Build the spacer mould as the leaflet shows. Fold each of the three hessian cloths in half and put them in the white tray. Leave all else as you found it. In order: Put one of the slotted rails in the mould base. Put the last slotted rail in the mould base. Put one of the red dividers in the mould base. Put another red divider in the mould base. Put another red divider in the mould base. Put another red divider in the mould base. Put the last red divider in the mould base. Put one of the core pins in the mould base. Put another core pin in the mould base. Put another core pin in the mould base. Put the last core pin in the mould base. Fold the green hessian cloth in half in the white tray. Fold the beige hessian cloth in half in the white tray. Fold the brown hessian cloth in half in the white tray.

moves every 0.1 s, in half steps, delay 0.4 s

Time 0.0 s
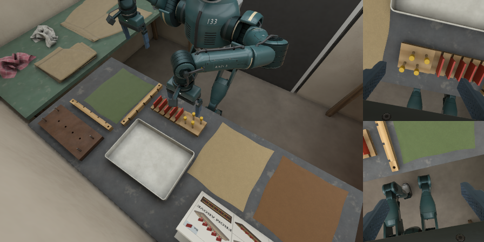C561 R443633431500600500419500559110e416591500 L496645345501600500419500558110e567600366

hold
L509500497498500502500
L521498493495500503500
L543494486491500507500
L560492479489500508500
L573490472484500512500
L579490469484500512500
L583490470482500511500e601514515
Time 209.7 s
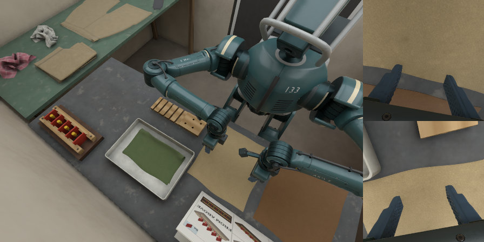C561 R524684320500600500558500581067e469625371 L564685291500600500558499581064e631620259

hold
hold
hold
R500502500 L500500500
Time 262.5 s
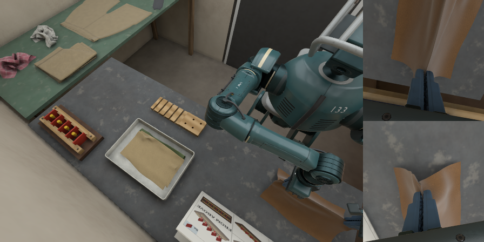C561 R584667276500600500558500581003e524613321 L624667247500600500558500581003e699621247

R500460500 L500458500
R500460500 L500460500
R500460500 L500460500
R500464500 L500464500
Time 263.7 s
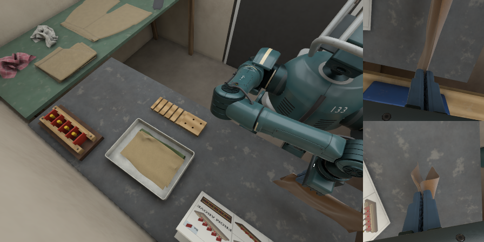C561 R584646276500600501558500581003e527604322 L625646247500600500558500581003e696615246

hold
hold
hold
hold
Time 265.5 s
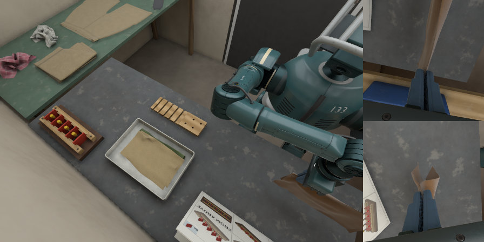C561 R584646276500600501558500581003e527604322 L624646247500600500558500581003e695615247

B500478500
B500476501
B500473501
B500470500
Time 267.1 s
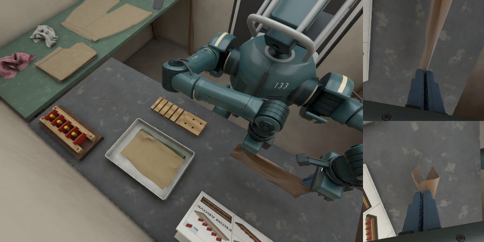C561 R545646303500600501558500581003e490604348 L586646274500600500558500582003e659615273

B501461500
B500461500
B500463501
B500464500
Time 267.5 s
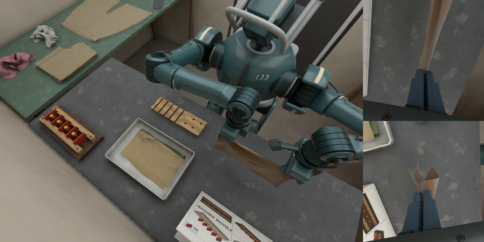C561 R530646315500600501558500581003e472604360 L570646286500600500558500582003e641615285

B500466500
B500468500
B500470501
B500473500
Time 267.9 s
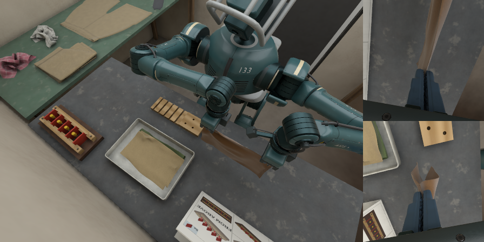C561 R518646323500600501558500581003e462604367 L559646294500600500558500582003e632615292

B500475500
B500478500
B500481501
B500484500
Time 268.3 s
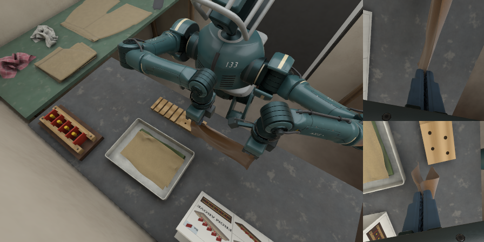C561 R508646330500600501558500582003e451604375 L548646301500600500558500582003e621615300

B501487500
B501490500
B500494500
hold
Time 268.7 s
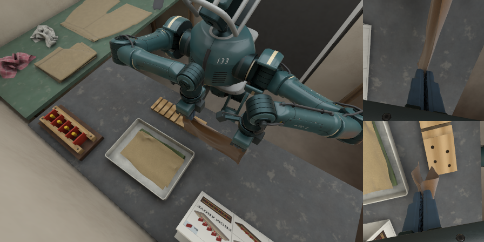C561 R500646336500600501558500582003e442604381 L541646307500600500558500582003e612615307

hold
hold
hold
hold
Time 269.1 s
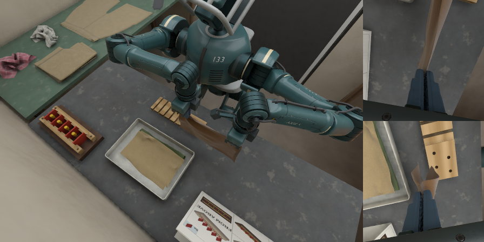C561 R497646337500600501558500582003e440604383 L538646308500600500558500582003e609615308

hold
hold
R492500501 L492500501
R480498501 L480500501
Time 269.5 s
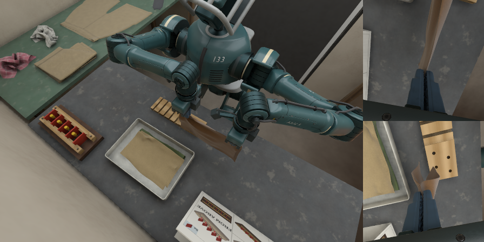C561 R498646337500600501558500582003e440604383 L538646308500600500558500582003e609615308

R465498501498500502500 L465498501498500502500
R457498502 L457498502
R451498503498500502500 L451496503498500502500
R447498502498500502500 L447498502498500502500
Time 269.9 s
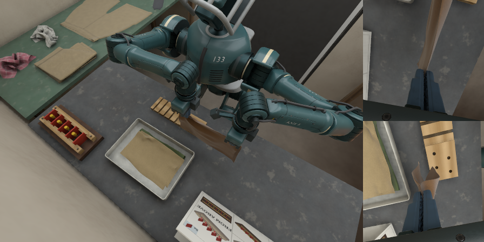C561 R497646337500600501558500582003e440604383 L537646308500600500558500582003e609615308

R445496502496500501500 L445496502495500503500
R445496502495500503500 L445498502
R445496502 L443498504498502502500
R445498502498502502500 L445498502498502502500e452484495
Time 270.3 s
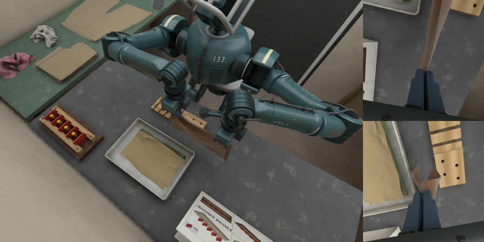C561 R488645338499600499558501582003e435605387 L528646309499600499558501582003e602612306

R445498500498502502500 L445496502497500504500e456484497
R445496500497500504500 L445496500495500503500e454484499
R446498496495500503500 L446500496495500503500
R447500490495500503500 L447500490495500503500
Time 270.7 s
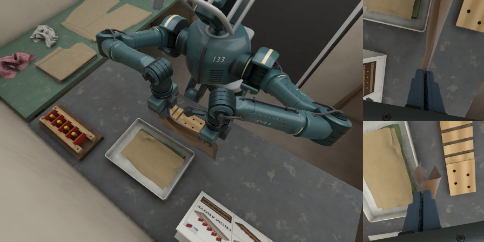C561 R475644338497600496558504581003e427606394 L515645309498600497558504581003e589609303

R448502484495500503500 L450500484495500503500
R451500478495500503500 L451500478495500503500
R451502475495500503500 L451502477495500505500
R452502473495500503500 L451502475495500505500
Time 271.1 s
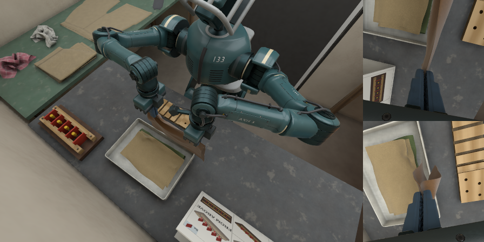C561 R463644337495600494558508581003e422607399 L504645308496600494558508581003e579606303

R452502473493500505500 L452502473493500505500
R451502475493500505500 L451502475493500503500
R451502475493500505500 L449502474493500503500e460494508
R450502472 L449502474495500505500
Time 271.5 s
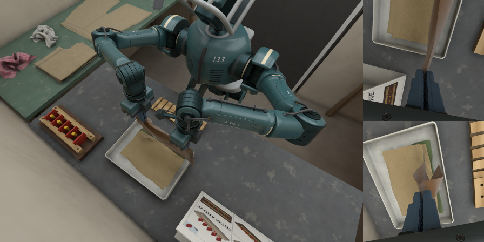C561 R454644333493599491558511581003e421609400 L495645304493599491558511581003e572606303

R452502473495500503500 L452500473495500505500
R452504473493500505500 L452502473493500505500
R456506471493500505500 L456506471493500503500
R458510467495500503500 L460512468495500503500
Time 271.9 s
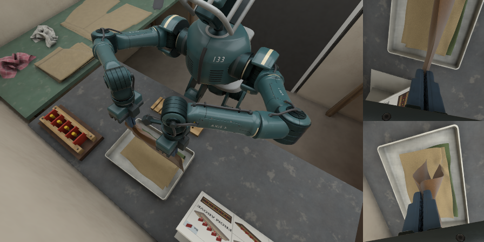C561 R444645328490599487557516580003e420610401 L484646298491599487558516580003e564606304

R465514462495500503500 L463516462495500503500
R469518461495500503500 L467518461495500503500
R470520459495500503500 L470520459495500503500
R470522459 L470520459495500503500e477510507
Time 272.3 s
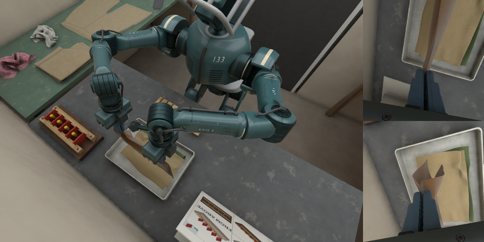C561 R433646321488598483557521580003e420612400 L474647292488598483557520580003e554607306

R473520462495500503500 L473518464e474506508
R478516468 L476516470497500504500
R485510478 L483512477
R490506484498500502500 L490506484498500502500
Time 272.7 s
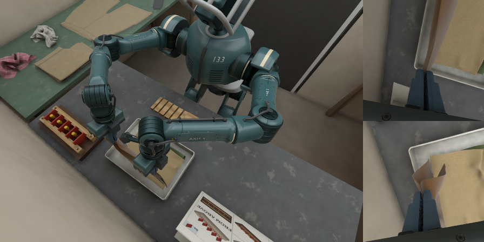C561 R428649313486597481557523579003e422613396 L468650284487597481557523579003e549610306

R493504493 L495502493
hold
R500500500
hold
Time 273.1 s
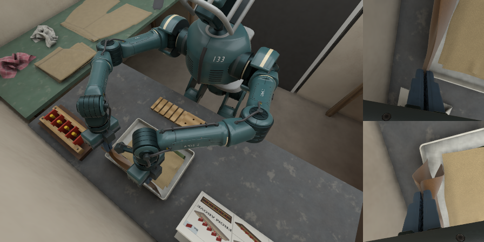C561 R423652307485597480556525579003e425615392 L464653278485597480556525579003e544611308

hold
hold
hold
hold
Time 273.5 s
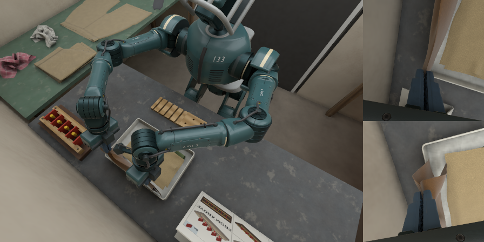C561 R423653307485596479556526578003e425615392 L463654278485597479556526578003e543612308

hold
hold
hold
hold
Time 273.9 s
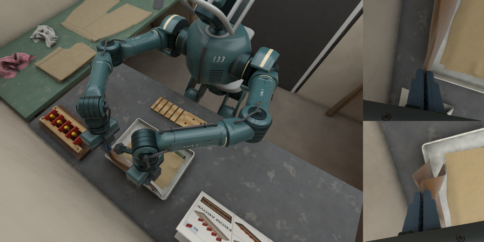C561 R423653307485596479556526578003e425615392 L463654278485597479556526578003e544612308

hold
R500504502 L500504500
R502508502 L502510502
R505514505 L505514505498500502500
R507516509498500500500 L507516507
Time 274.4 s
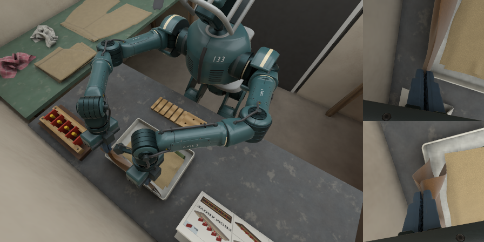C561 R423653307485596479556526578003e425615392 L463654278485597479556526578003e544612308

R508516513498500502500 L508516511498500502500
R510514516496500501500 L510514516498500502500
R513512518 L513512518495500503500
R515510520498500502500 L515510518
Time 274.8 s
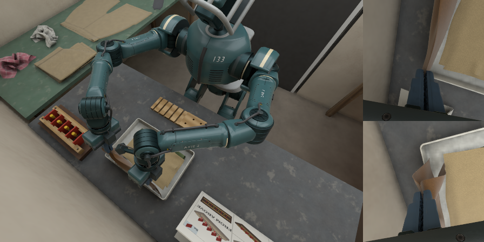C561 R424655308484596479556526578003e424616392 L464656279484596478556527578003e545612307

R515510520497500504500 L515510520498500502500
R515512520 L513510520498500502500
R513512518498500502500 L513512520
R513512518 L513512518498500502500
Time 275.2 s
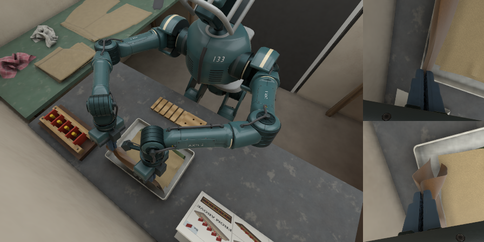C561 R426658311484596476556529578003e421618396 L466659282483595476556530577003e549613305

R513512518498500502500 L513514518e519496497
R513514520e492498515 L513514518498500502500
R513514520498500502500 L513512518
R513512518 L513514518498500502500
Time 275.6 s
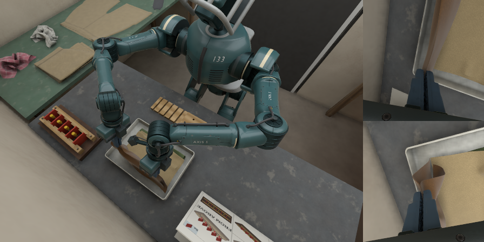C561 R429660315482595474555531577003e418618400 L469661286482595474555532577003e554614303

R513514518498500502500 L513516518
R511516518 L513518518
R512516516498500502500 L511516518498500502500
R512516516 L512516516
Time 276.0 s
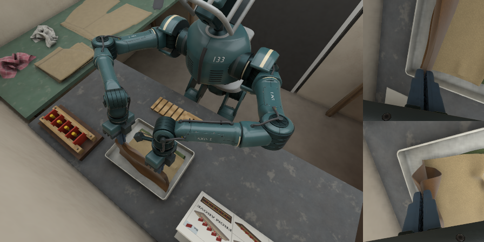C561 R432663319480594473555533577003e416618403 L472663290480594473555534576003e557613303

R513518518498500500500 L512518516
R511518518498500500500 L512518516498500502500
R512518516498500502500 L512516516
R512518516 L512516516
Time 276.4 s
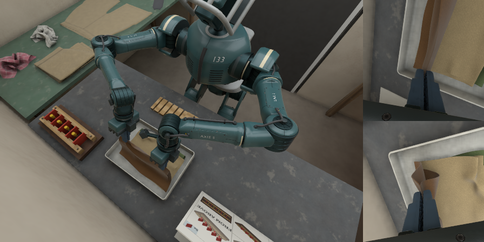C561 R434666322479594471554535576003e414620406 L475667293479593471554536576003e560614302

R514518516498500502500 L512518516500500502500
R512516516 L512520516498500502500
R512518516498500502500 L514520516
R510518516 L512518516498500500500
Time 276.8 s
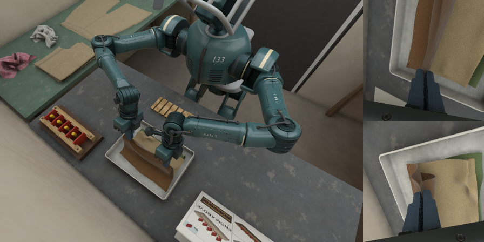C561 R437670326479593470554537576003e412621409 L477671297478593470554537575003e563616301

R512518516498500502500 L510518516498500502500
R512518516 L510518516
R512518516 L512518516498500502500
R512518516498500502500 L512518516e506498499
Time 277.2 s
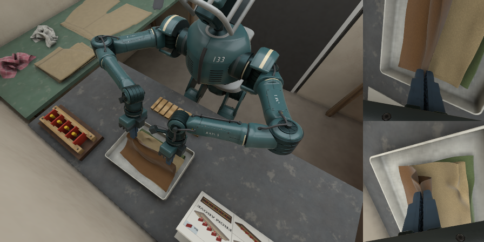C561 R439674330478592469554539575003e411623410 L480675301478592469554539575003e565617300

R512518516 L512518516
R511518518 L512518516498500502500
R511518518 L512518516
R512518516500500502500 L512518514
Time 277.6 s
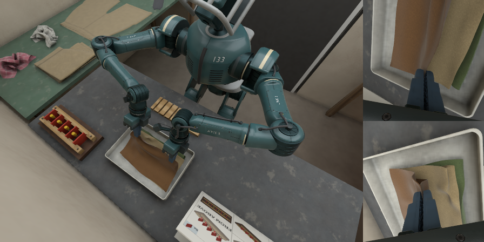C561 R442678333477592467553540574003e411624412 L482679304476591467553540574003e566618300

R510516514 L510516514
R508514511 L508514511
R505510509498500500500 L507510509
R503506507 L503506507
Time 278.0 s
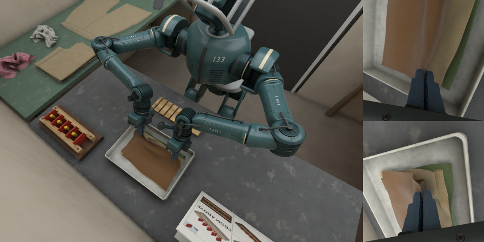C561 R444681337476591467553541574003e410626413 L485682307476591466553542574003e567619299

L501504504
L500502502498500500500
R500500500 L500500500
hold
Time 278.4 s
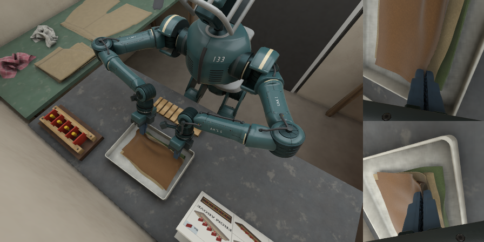C561 R445684338476591466553542574003e410627413 L486684309476591466553542574003e567620299

hold
hold
R500500500500500500521 L500500500500500500521
hold
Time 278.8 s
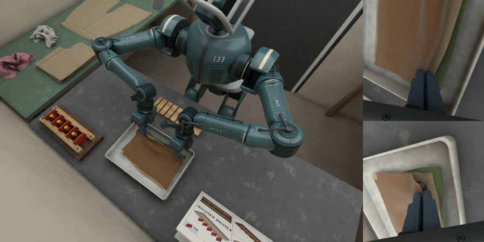C561 R446684339476591466553542574003e409627413 L486685309476591465553542574003e567621299

hold
hold
hold
hold
hold
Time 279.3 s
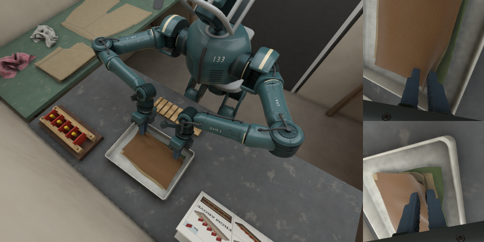C561 R446684339476591466553542574017e410627413 L486685309476591465553542574018e567620299

hold
R504496503 L504494503
R507488509 L507488507
R510478514 L510478514
R512472516500500500504 L512472516502500500503
R509468509504500499500 L510468512504500499500
R506466503509500495508 L510466503509500495509
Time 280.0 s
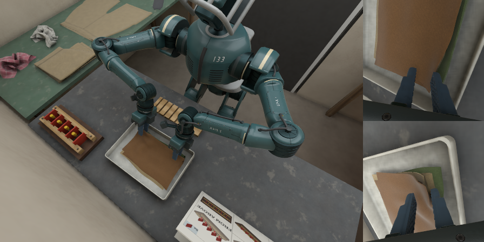C561 R446684339476591466553542574024e410627413 L486684310476591465553542574024e567620299

R501464492513500492500 L503462492513500492500
R498462486516500490505 L500462484516500490514
R496462483516500488500 L499462482516500488500
R496462483516500488505 L499462482516500488505
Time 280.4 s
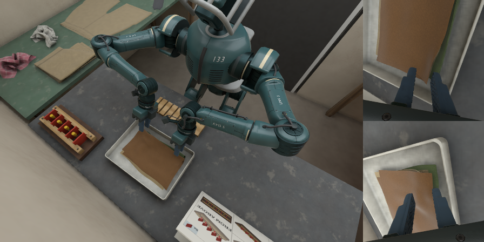C561 R448677341476592467553540574032e410624414 L489678312476591467553540574024e570617300

R496462483516500488500 L498460484516502488500e493482505
R496462483516500488510 L499462482516500488509e489482506
R495462481516500490500e515480478 L497462479514500488500
R493466479514500490515e518480474 L495466477514500490514
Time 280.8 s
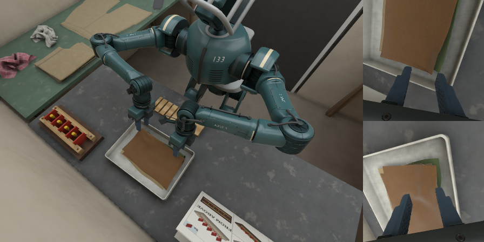C561 R448670339482596476556530578037e411621411 L489671310482595476555530578038e570615300

R492470474514500490500 L496468473514500490500
R490470472511500492515 L494470471513500492515
R492474473511500494500 L494474473511500492500
R493478477509500493505 L495478477509500493506
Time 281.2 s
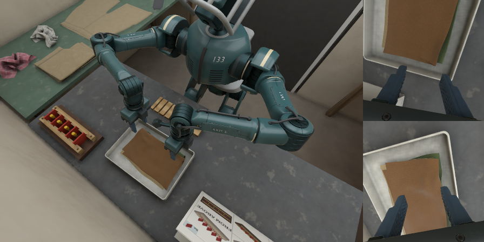C561 R447661335491599489558514580057e415616405 L488662305491599489558514580056e567611301

R496486483507500495500 L496486483505500495500
R496490489 L498490488503500496500
R499494496502500498500
hold
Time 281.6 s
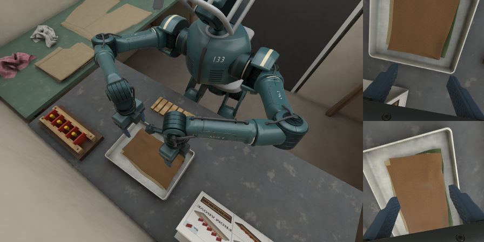C561 R445656330497600497558504581076e418615400 L487657300497600497558504581075e564611302

R500500500500500500500
hold
R500500502500500500503 L500500500500500500503
R500496512 L507494505
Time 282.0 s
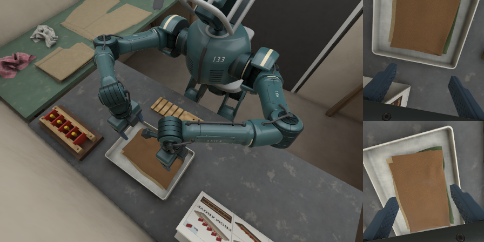C561 R445654328500600500558500581080e421614397 L487654298500600500559500581080e561610303

R502490525500500500504 L516488515500500500504
R506482541 L529482525
R506476553500500500505 L538476532500500500505
R507472564 L547472537
R508470570500500500504 L550468542500500500505e546480503
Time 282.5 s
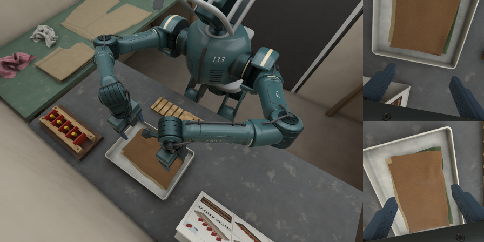C561 R445653329500600501558499581086e420614399 L488654298500600500558500581086e563610303

R509470572e481470560 L550468544
R509470572500500500505e487464561 L548468542502500500505
R509470572 L550470542
R507470572502500500505 L550468542500500498505
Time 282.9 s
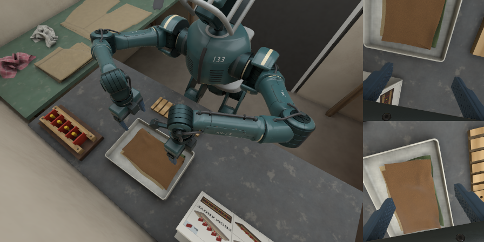C561 R446648341500600500558500581095e415612408 L496649305500600500559501581095e571607302

R507470572 L550468542
R510470570500502500503e494482556 L549470540500500498503
R509474564e496482552 L543472537
R506476553e498488542 L538476532
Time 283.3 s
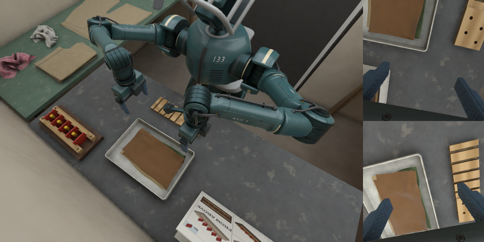C561 R448643354500600499558501581100e413607418 L505643313499600500559501581100e578605303

R505484537 L527484522
R504490525 L518490515
R502494512 L509494507
hold
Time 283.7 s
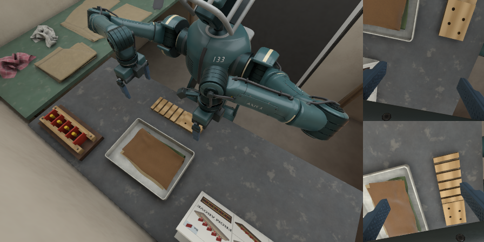C561 R450637369499600499559501581108e411604429 L515636321500600500559501581108e585603305

hold
hold
hold
hold
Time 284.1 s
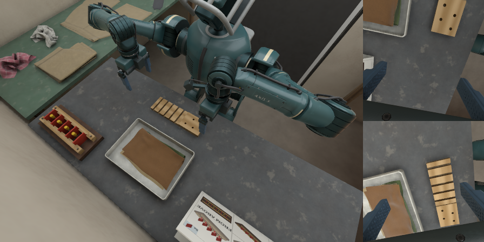C561 R450634375499600499559501581108e410603434 L519634325500600500559500581108e588602306

hold
hold
hold
hold
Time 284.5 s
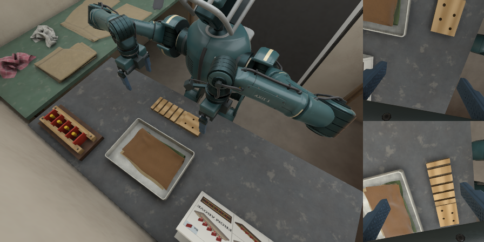C561 R450634375500600499559501581108e410603433 L519634325500600500559500581108e588602306

hold
hold
hold
